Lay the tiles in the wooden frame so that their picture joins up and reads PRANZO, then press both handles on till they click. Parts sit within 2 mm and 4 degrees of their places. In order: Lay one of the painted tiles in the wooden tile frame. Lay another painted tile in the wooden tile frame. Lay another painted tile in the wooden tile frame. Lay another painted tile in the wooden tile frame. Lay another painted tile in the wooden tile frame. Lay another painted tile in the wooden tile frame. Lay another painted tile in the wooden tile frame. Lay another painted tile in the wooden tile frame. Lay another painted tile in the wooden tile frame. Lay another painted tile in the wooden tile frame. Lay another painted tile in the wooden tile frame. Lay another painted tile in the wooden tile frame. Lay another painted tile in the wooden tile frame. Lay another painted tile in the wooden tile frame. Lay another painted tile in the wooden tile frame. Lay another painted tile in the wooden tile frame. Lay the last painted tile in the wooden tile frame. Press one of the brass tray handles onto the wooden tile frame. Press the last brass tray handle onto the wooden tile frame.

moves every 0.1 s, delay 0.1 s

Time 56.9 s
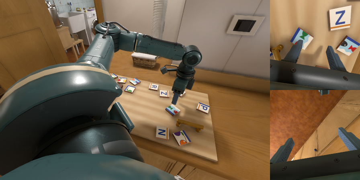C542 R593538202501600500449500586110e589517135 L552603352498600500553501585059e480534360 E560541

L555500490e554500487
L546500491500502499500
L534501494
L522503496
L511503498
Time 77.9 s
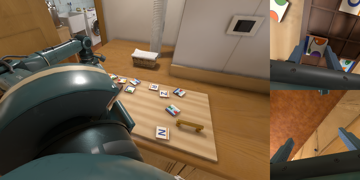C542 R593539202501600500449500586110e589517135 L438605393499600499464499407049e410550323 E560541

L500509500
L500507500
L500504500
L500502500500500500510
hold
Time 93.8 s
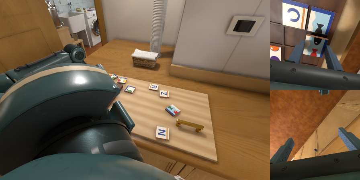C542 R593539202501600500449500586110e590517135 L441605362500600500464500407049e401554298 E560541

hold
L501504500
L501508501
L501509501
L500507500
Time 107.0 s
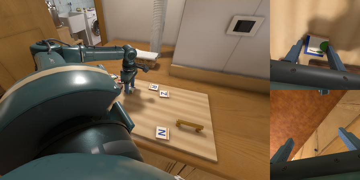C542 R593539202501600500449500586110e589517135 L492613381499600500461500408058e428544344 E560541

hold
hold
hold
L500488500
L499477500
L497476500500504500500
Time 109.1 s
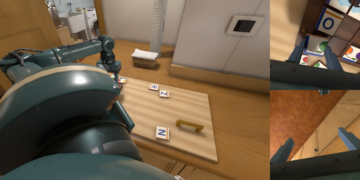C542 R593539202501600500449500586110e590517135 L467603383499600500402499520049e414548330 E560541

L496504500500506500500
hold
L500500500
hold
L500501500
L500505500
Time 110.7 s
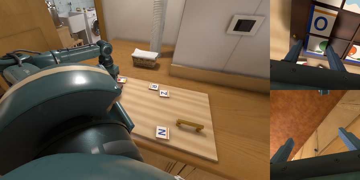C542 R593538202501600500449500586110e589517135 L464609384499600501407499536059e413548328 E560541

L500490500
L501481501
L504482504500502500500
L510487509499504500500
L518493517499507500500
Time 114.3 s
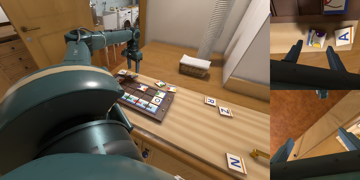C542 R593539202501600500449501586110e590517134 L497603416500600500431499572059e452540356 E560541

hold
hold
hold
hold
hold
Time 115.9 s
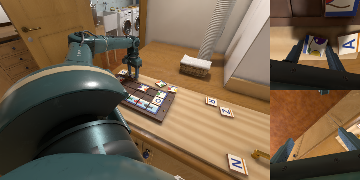C542 R593539202501600500449500586110e589518135 L496613416500600500429500571051e452541357 E560541

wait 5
L501500500
hold
hold
hold
L500489500
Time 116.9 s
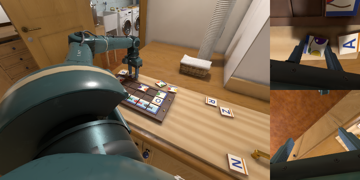C542 R593539202501600500449500586110e589518135 L497613416500600500430500571049e452541357 E560541

L500478499500499500500
L500474497500496500500
L500478495500491500500
L501487492500484500500
L501496488500478500500
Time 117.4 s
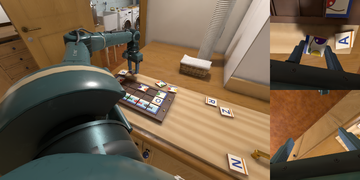C542 R593539202501600500449500586110e589517135 L497604415500600501427500568049e450540356 E560541

L501500485500472500500
L501500483499468500500
L502500481499466500500
L502500481500465500500
L502500482500465500500
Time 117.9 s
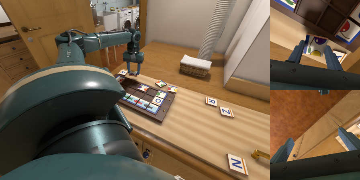C542 R593539202501600500449500586110e589517135 L497602406500600501402499519049e444540353 E560541

L502500482500466500500
L502500482499465500500
L501500482499465500500
L501500481500465500500
L501500481500465500500
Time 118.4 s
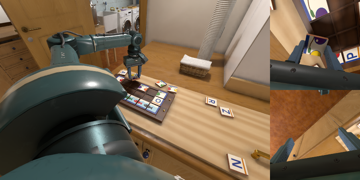C542 R593539202501600500449500586110e589517135 L498602397499600501408500461049e439541351 E560541

L502500484500470500500
L501500487500474500500
L501502490500481500500
L501503494499488500500
L500502497499493500500
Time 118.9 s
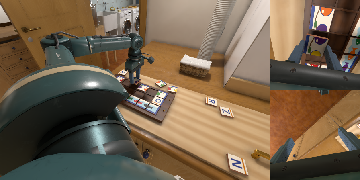C542 R593539202501600500449500586110e589517135 L499603388499600501444500417049e435541349 E560541

L500501499
hold
hold
L500508500
L500515501
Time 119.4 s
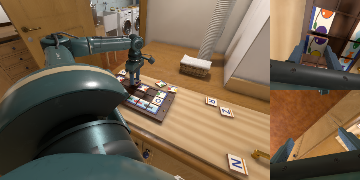C542 R593539202501600500449500586110e589517135 L499604387499600500449500414049e435541349 E560541

L500514501
L500509500
L500505500
L500504500500500500510
hold
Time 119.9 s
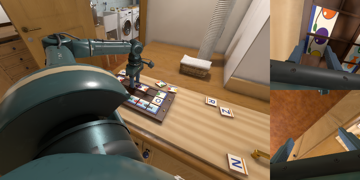C542 R593539202501600500449500586110e590518135 L499609388499600500449500414049e436541349 E560541

hold
hold
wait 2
L500490500
L502482500
L512485502500503500500
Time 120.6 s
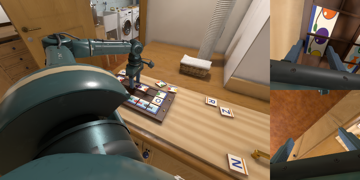C542 R593539202501600500449500586110e589517135 L499608388499600500449500414059e436541349 E560541

L525493504500508500500
L542498508500514500500
L557499510500518500500
L564500511500520500500
L562501510500519500500e560499514
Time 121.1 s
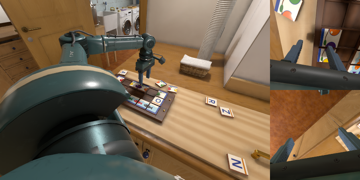C542 R593539202501600500449500586110e590517135 L516603391499600500434500425059e450541356 E560541

L548502508500515500500e547498508
L534503506500511499500
L516502503
hold
L499500500501500500500
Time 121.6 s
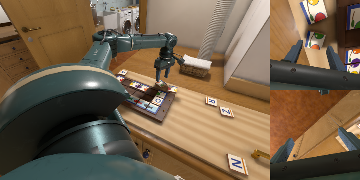C542 R593539202501600500449500586110e589517135 L539604395499600500418499443059e473541360 E560541

hold
hold
L500513501
L500524501
L500522501
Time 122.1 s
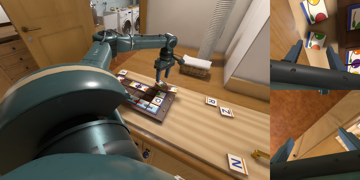C542 R593539202501600500449500586110e590517135 L539606395499600501418500443059e473542360 E560541

L500513500
L500506500
hold
hold
L500500500500500500483
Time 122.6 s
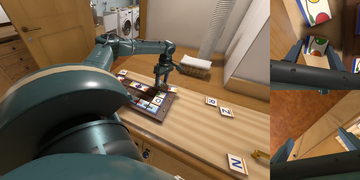C542 R593539202501600500449500586110e589517135 L539613395499600500418500443059e474544360 E560541

hold
hold
hold
hold
hold
L499488500
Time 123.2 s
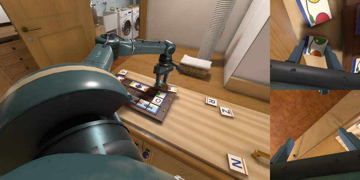C542 R593539202501600500449500586110e589517135 L539613395499600500418500443049e474544360 E560541

L497478496500498500500
L485476479500488500500
L471483461500478500500
L464494452500473500500
L465503453499473501500
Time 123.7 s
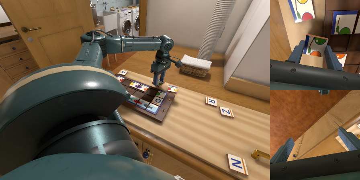C542 R593539202501600500449500586110e589518135 L531604384500600501432501426049e463542359 E560541

L478505470499483501500
L492502489499493500500
hold
hold
L500505500
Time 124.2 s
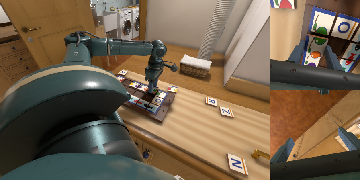C542 R593539202501600500449500586110e589517135 L523605373499600500449500414049e450541356 E560541

L500509500
L500509500
L501507500
L500504500
L500504501499500500510
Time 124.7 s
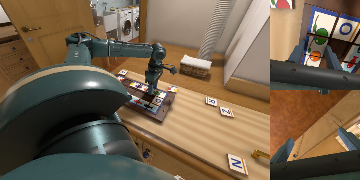C542 R593539202501600500449500586110e590517135 L523609373500600500449500414049e451542356 E560541

hold
L500500500500500500500
hold
hold
hold
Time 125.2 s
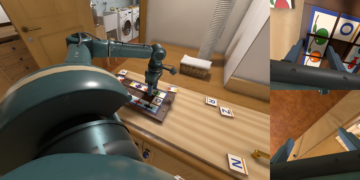C542 R593539202501600500449500586110e590518135 L523609373500600500449499414059e451542356 E560541

L500490500
L502482500
L509485502500498500500
L519492505500497500500e519496506
L533497510500495500500e533496509
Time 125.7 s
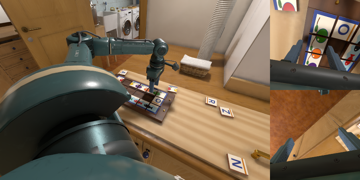C542 R593539202501600500449500586110e590518135 L526604374500600500451500413059e452542357 E560541

L544500513500492500500e545499510
L549500514500491500500e551500507
L547500513501492500500
L537502510501494500500
L525504507501496500500
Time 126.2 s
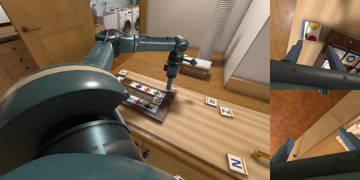C542 R593539202501600500449500586110e589518135 L549604381499600500463500407059e475541360 E560541

L513503504
L504501502500499500500
hold
hold
L500513499
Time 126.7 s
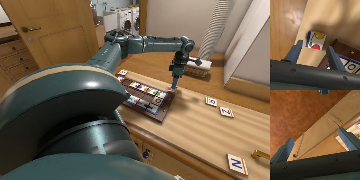C542 R593539202501600500449500586110e590518135 L554605382499600500466499406059e483542360 E560541

L499524500
L499522500
L500513500
L500506500
hold
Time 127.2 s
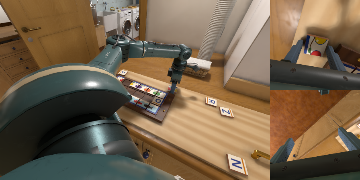C542 R593539202501600500449500586110e589518135 L554613382499600500466500406059e483545360 E560541

hold
L500500500500500500483
hold
hold
hold
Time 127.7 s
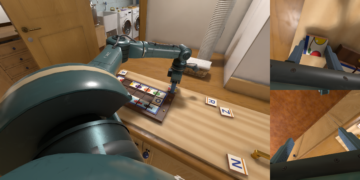C542 R593539202501600500449500586110e589518135 L554614382499600500466500406049e483545360 E560541

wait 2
L500488500
L498477500
L492476501
L484481503500501500500
L472489506500503500500
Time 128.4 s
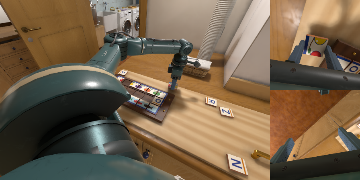C542 R593539202501600500449500586110e589518135 L552606382499600500466500406049e481543360 E560541

L461496508500504500500
L449500509500504500500
L442501511500504500500
L440500512500505500500
L440500512499505500500
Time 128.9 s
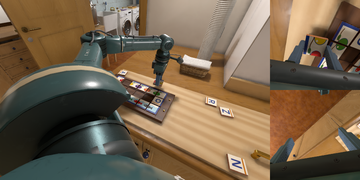C542 R593539202501600500449500586110e589518135 L533604386499600501460500408049e460542359 E560541

L441500511499505500500
L441500511500505501500
L447500510500504501500
L457501508500503500500e473501485
Re501502501 L468503506500503500500e481503488
